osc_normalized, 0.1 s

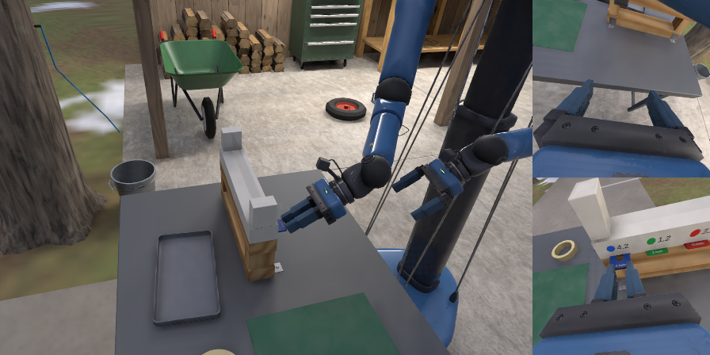R 679 56 994, 84 -23 -50, -26 -96 0, 20. L 364 129 988, 71 -31 -63, -34 -94 7, 94. Base. Camera 1083 564 1578, -45 -68 -58, -85 52 4

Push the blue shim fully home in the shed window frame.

[0.021, -0.008, 0.004, 0.000, 0.000, 0.000, 0.58, 0.000, 0.000, 0.000, 0.000, 0.000, 0.000, -1.00, 0.000, 0.000, 0.000]
